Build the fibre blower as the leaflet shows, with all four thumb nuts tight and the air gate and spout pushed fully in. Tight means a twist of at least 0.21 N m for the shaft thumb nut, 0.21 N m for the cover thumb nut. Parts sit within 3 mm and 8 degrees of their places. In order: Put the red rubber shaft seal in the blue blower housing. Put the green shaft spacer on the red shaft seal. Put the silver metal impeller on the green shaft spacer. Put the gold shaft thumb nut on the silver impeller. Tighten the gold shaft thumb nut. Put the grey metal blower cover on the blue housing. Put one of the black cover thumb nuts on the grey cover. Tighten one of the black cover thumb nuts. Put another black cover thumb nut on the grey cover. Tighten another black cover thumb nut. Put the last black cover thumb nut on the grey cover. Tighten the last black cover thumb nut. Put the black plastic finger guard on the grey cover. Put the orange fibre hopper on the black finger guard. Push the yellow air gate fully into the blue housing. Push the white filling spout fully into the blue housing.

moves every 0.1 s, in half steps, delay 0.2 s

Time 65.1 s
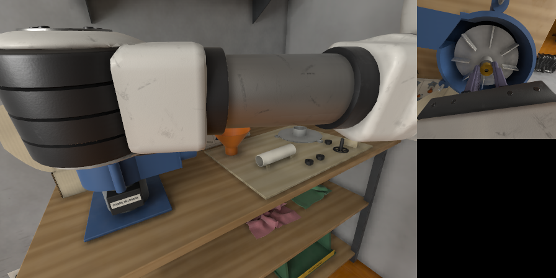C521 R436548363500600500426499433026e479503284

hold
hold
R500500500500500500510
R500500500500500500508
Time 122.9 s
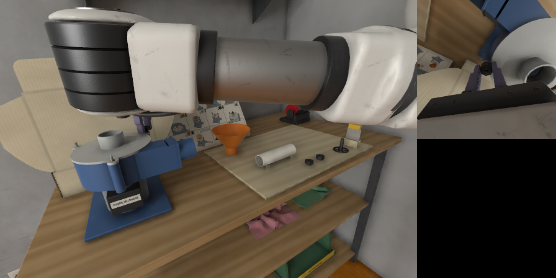C521 R451542384500600500470500405025e479497299

hold
hold
R500500500500492500500
R500500500500456500500e502492499
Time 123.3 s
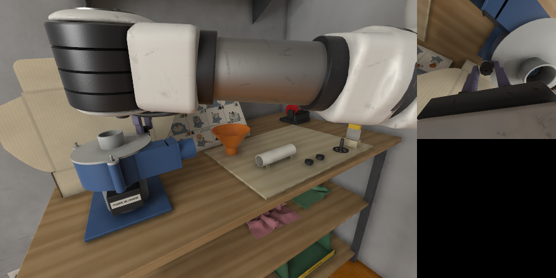C521 R451542384500600500470500405034e479497299

R500500500500418500500
R500500500500400500500e502490499
R500500500500396500500
R500500500500394500500
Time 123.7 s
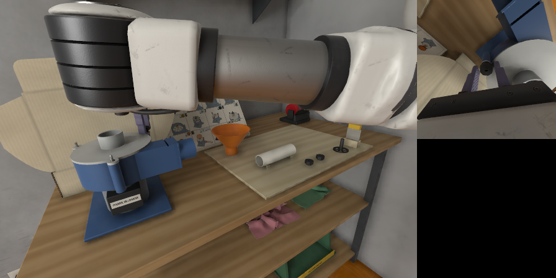C521 R451542384500600500511500401034e479496299

R500500500500396500500e500494500
R500500500498396501500
R500500500498396501500e503486501
R500502500500396500500
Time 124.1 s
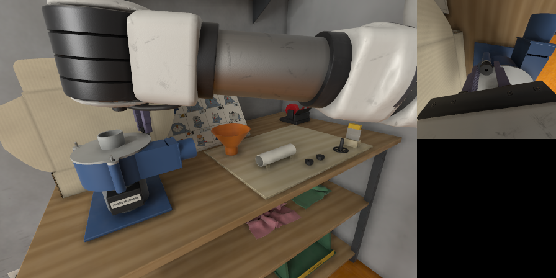C521 R450542384500600500578500437034e479495298

R500500500500394500500e502490499
R500498500500394500500
R500498500500396500500e503486501
R500500500500396500500
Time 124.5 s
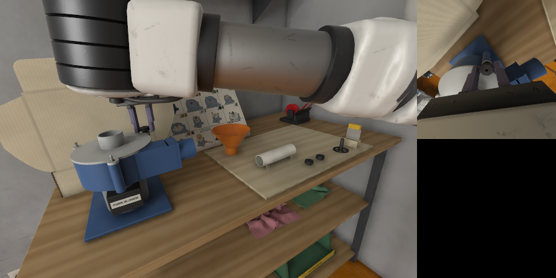C521 R451542384500600500599500511034e480493298

R500500500498396501500e503488501
R500500500500396500500e503484501
R500500500500394500500
R502502499500394500500e503486501
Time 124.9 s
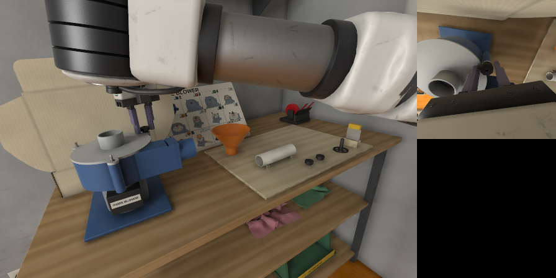C521 R451542384500600500563500578034e480490299

R500500500500396500500
R500498500500396500500e504484500
R500500500498396501500
R500500500498396501500e504486503
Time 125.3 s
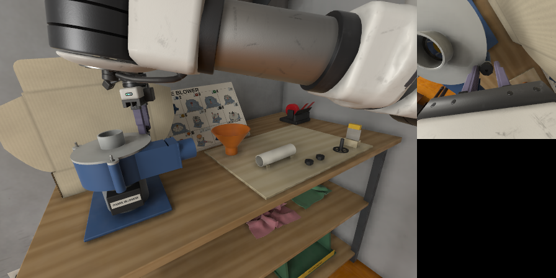C521 R451542384500600500489500599034e481487298

R500500500500396500500e504482500
R500500500500394500500
R500500500500402500500e505482502
R500500500501440502500
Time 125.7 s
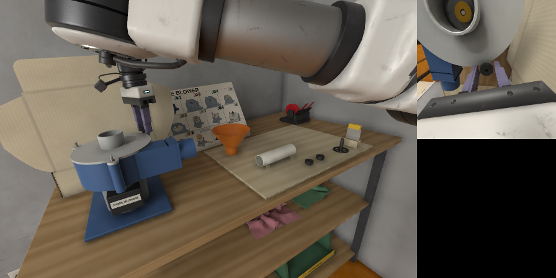C521 R451542384500600500422500563034e482484299

R500500500500478500500
hold
R500500500500500500466
hold
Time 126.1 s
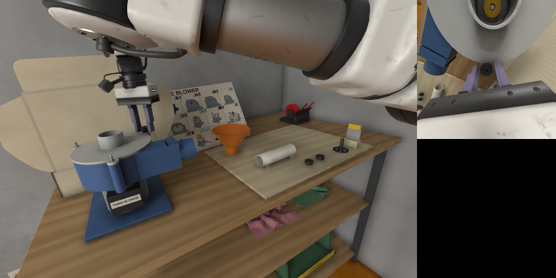C521 R451542384500600500405500530034e482481299

hold
hold
hold
hold
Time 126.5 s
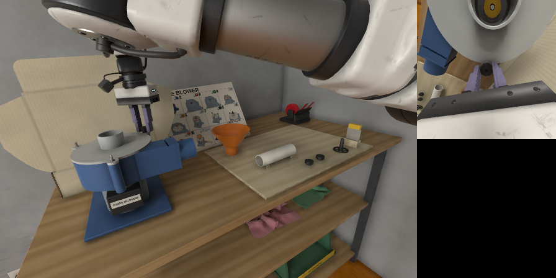C521 R451542384500600500405500530025e482481299

R500500500500508500500
R500500500500544500500
R500500500500584500500e496514500
R500500500500602500500
R503500501500604500500e496514497
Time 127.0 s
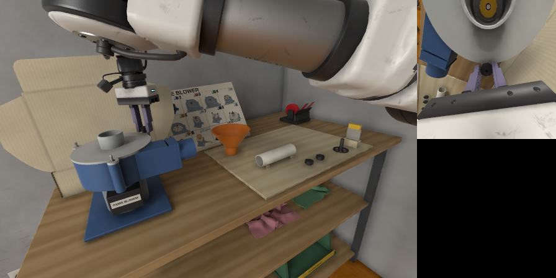C521 R451542384500600500410500543025e482482299

R502500499502604499500
R502500499501604497500e496516500
R502500499499604498500
R502500499500606500500e496516500
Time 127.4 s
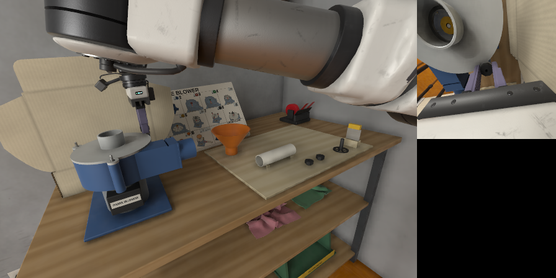C521 R450542384500600500465500594025e481486299

R502500499501606497500
R502500499501604497500e497512499
R502500499499604498500
R502500499499604498500e499510498
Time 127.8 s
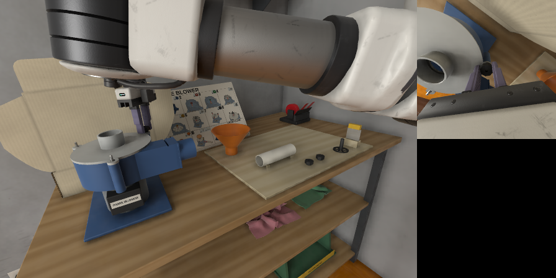C521 R450542384500600500541500591025e480489299

R501500497501606497500
R501500497501606497500e498512496
R501500497499604498500
R501500497499604498500e498510501
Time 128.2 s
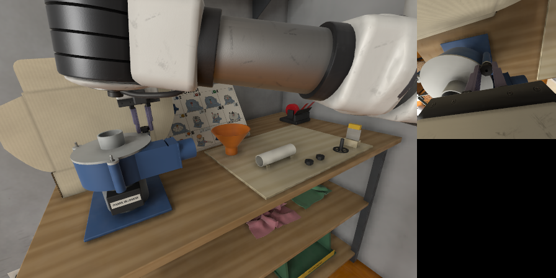C521 R451542384500600500594500535025e480492299

R501500497501604497500
R501500497501604497500e499506498
R499500498499604498500
R499500498499606498500e500506500
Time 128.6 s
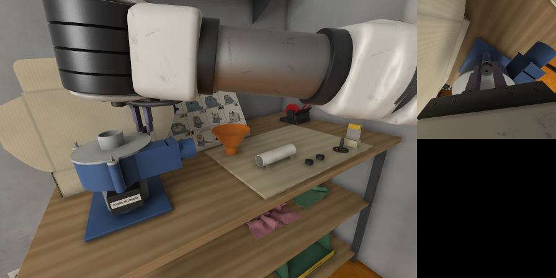C521 R451542384499600500591501459025e479494299

R499500498499606498500
R499500498499604498500e500504500
R499500498499604498500
R499500498499598498500
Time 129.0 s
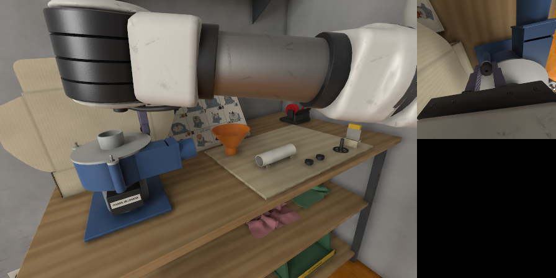C521 R451542384499600500535500406025e479496299

R499500498499562498500
hold
hold
hold
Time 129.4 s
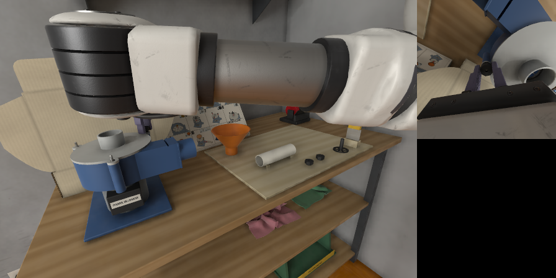C521 R451542384500600500471500404025e479498299

R497500499499500498510
R497500499499500498509
hold
R500500500
hold
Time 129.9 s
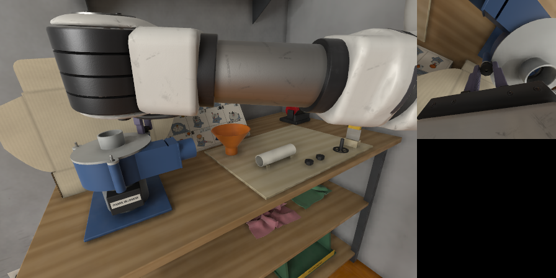C521 R450542384500600500470500405035e479498299

hold
R500500500500476500500e502488499
R500500500500434500500
R500500500500406500500
